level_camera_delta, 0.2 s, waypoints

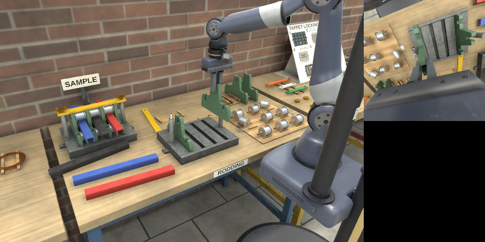R 132 415 991, 2 100 -4, -87 0 -50, 14. Base. Camera 633, 0 50 87, 100 0 0

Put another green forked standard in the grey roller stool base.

R500536501498500499486 B500500500
